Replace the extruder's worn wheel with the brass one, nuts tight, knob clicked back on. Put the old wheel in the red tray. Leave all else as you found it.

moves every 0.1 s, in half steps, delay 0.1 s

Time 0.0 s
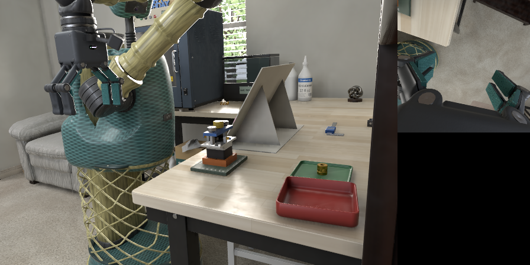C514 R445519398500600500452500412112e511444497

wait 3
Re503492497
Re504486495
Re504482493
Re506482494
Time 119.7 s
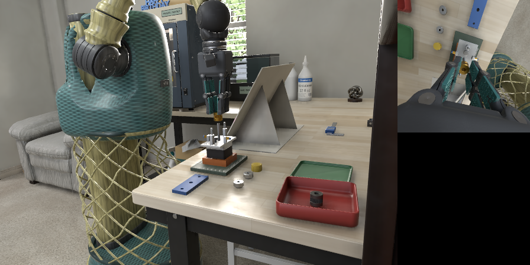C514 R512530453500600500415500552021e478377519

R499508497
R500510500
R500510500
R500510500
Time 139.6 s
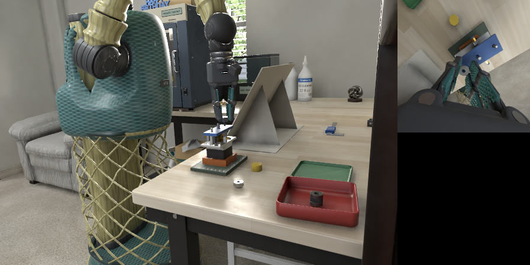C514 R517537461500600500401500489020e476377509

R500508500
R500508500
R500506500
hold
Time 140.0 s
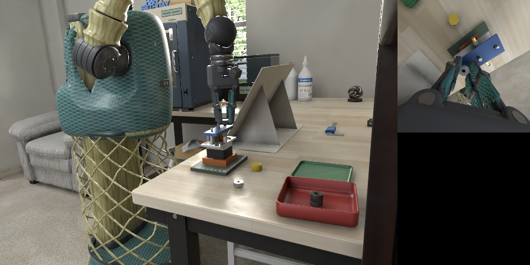C514 R517538461500600500401500489020e477377508

R500500500
hold
hold
hold
hold
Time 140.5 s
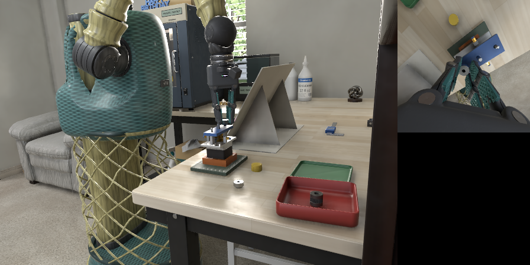C514 R517538461500600500401500489020e477377509

hold
R500500500500506500500
R500502500500540500500
R500504500500574500500
R500504500500588500500e534518551
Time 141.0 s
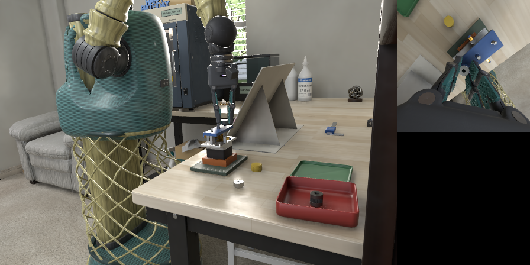C514 R517539461500600500401500517020e480379514

R502504501500590500500e523512533
R500504500500592500500e508504509
R500504500500592500500e503500499
R502504501500590500500e503502499
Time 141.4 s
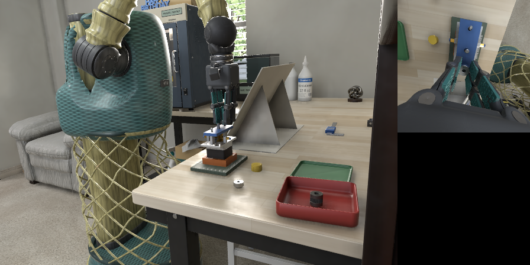C514 R517539461500600500434500575020e483380518

R502504501500590500500e503502497
R502504501500590500500e503502499
R502504501500592500500e499500496
R502504501500590500500e500500494
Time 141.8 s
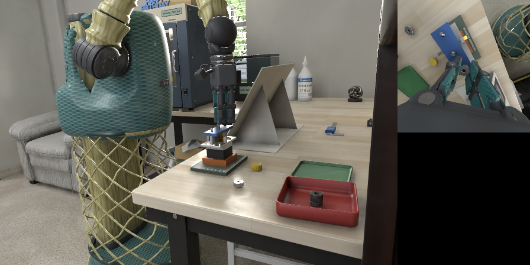C514 R517539461500600500496500600020e483380518

R502504501501592498500e503502497
R502504501500590500500e503500499
R502504501500590500500e501502496
R502504501501592498500e500500494
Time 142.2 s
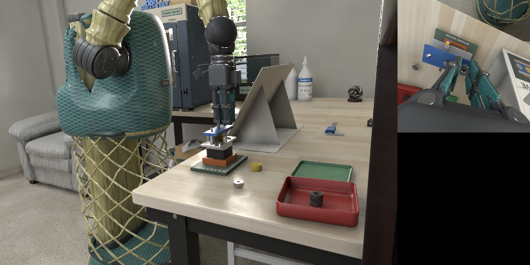C514 R517539461500600500559500580020e483380518

R502504501500592500500e500500494
R503504499500590500500e502500494
R503504499501592498500e501500496
R503504499498592499500e501500496
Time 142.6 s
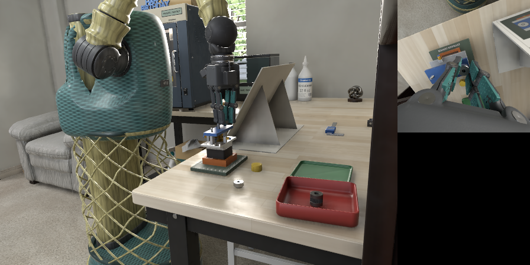C514 R517539461500600500597500525020e484381518

R501504498498590499500e499500496
R501504498501590498500e501500496
R501504498501590498500e501500496
R501504498500590500500e501500496
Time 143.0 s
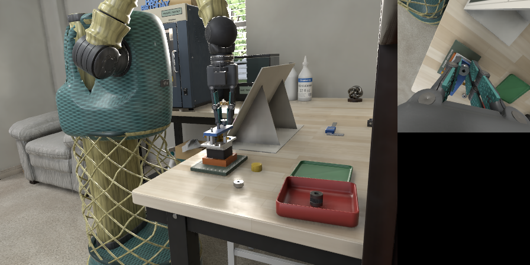C514 R517539461500600500591500459020e484381518

R501504498500592500500e501500496
R501504498498592499500e499500496
R501504498500592500500e501500498
R500504500500590500500e503502499
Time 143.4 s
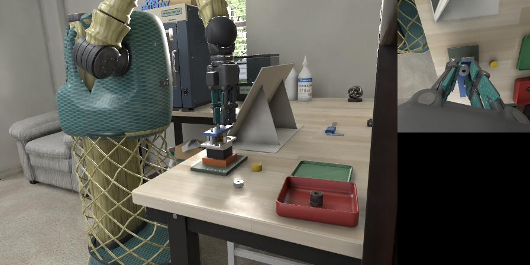C514 R517539461500600501544501410020e483381518

R500504500498590499500e501500496
R500504500500590500500e501500496
R500504500500586500500e504502501
R500504500500556500500
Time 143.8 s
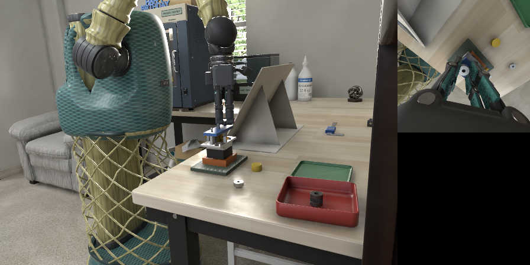C514 R517539461500600500480500402020e484380518

R500502500500520500500e501500496
hold
hold
R500500500
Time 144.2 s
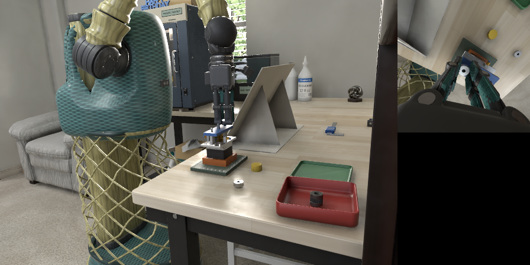C514 R517539461500600500471500404020e483380518

hold
hold
hold
R500500500500500500510
hold
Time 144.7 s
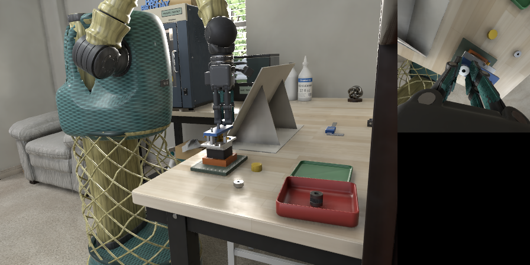C514 R517539461500600500471500404025e483380518

hold
hold
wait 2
R500490500500462500500
R500482500500424500500
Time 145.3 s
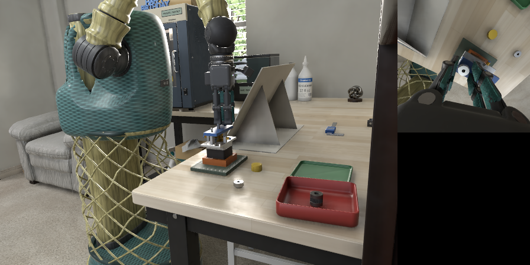C514 R517538461500600500482500402030e482379517

R500484500500410500500e465480470
R500492500500410500500e467484460
R502496501500406500500e463484446
R500498500500404500500
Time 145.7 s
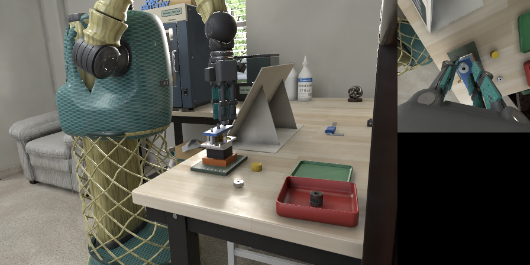C514 R517536461500600500549500413030e474376508

R500498500500402500500
R500498500500402500500
R501500503500402500500
R499500502500402500500
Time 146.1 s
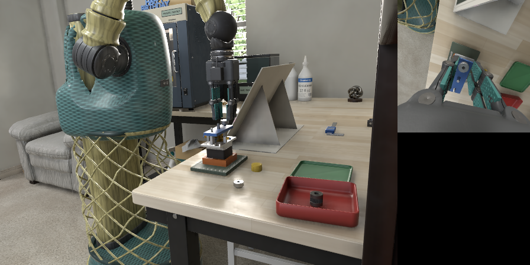C514 R517536461500600500595500469030e471375503

R500500500500400500500
R500500500500402500500
R500500500498402499500
R500498500498400499500
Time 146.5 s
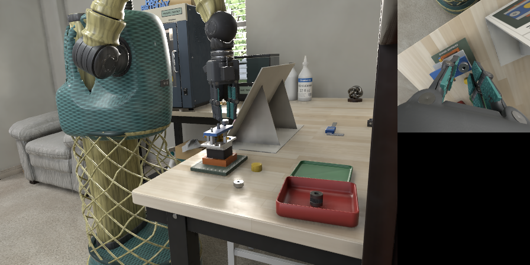C514 R517536461500600500591500542030e471375503

R499498502500400500500
R499500502499402502500
R500500500499402502500
R500498500500402500500
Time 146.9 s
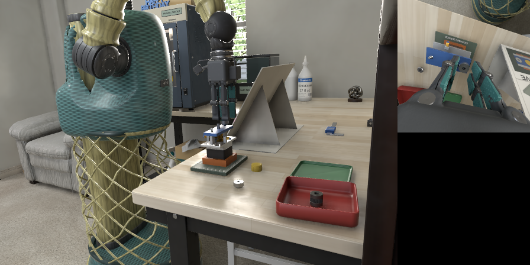C514 R517536461500600499537501593030e471375504

R500498500500400500500
R500500500500400500500
R501500503500400500500
R499500502499400502500
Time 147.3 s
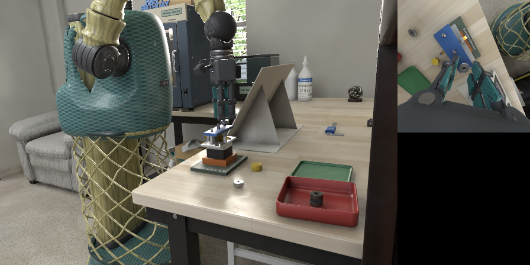C514 R517535461500600500463500593030e471374503

R498500499499402502500
R500502500500402500500
R500504500500402500500
R500512500500402500500
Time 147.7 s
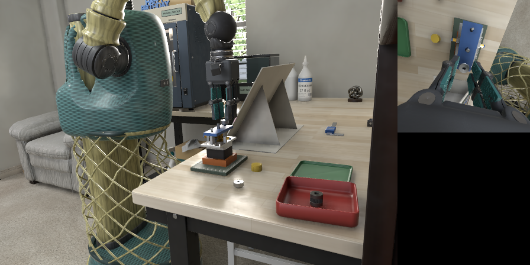C514 R517536461500600500410500543030e471375503

R502520501500408500500
R502516501500438500500
R500506500
R497500501500496500500
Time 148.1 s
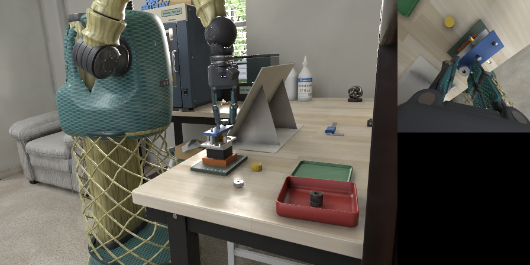C514 R517539461501600500400501499030e473376501

hold
R500500500500500500482
hold
hold
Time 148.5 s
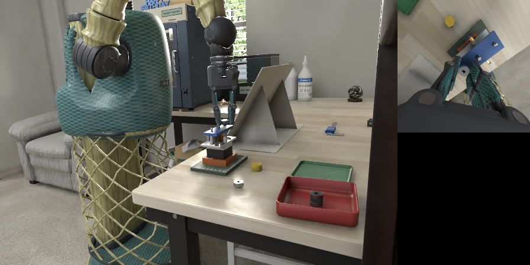C514 R517539461500600500400500499021e473376500

hold
R502498501500504500500
R499498502500530500500e530508551
R499498502500564500500e550516585
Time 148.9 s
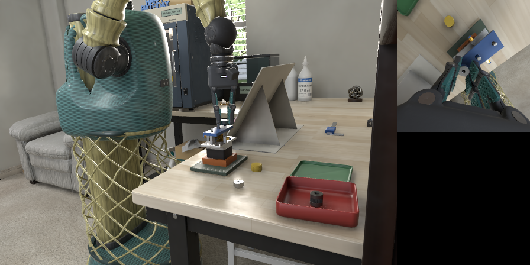C514 R517539461501600501400501508021e475377504

R501498503499586502500
R501498503499594502500e539520567
R502498501500596500500e518510535
R502498501500596500500e509504518
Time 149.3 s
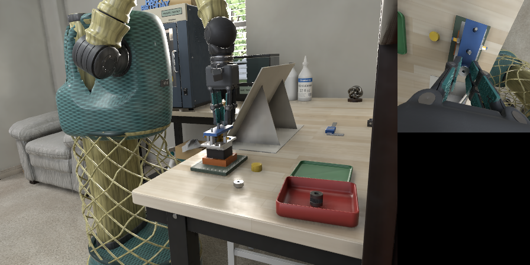C514 R517539461500600500427500569020e483380517

R502498501500594500500e501500503
R502498501500596500500e501500503
R502498501500596500500e500500500
R502498501500596500500e496498494
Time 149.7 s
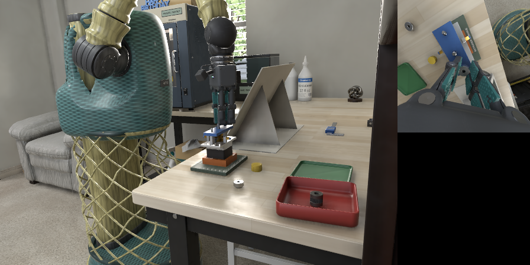C514 R517539461500600500490500600020e484380518

R502498501500596500500e498500499
R502498501501596498500e498498499
R503498499501594498500e500500500
R503498499500596500500e499498497
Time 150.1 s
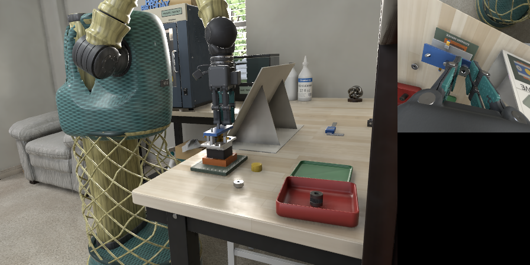C514 R517539461500600500558500581020e484381518

R503498499498596499500e497498497
R503498499499596497500e498498499
R503498499500596500500e498498499
R503498499500596500500e500500500
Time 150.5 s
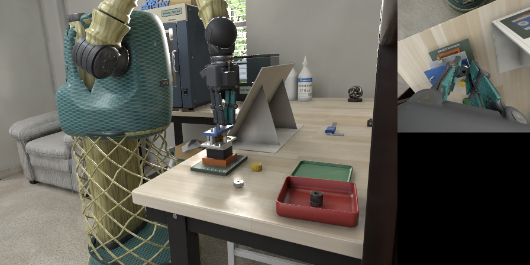C514 R517539461499600500597501523020e484381518

R501498498499596497500e497498497
R501498498498594499500e499500502
R501498498500596500500e496498499
R501498498498596499500e499500504
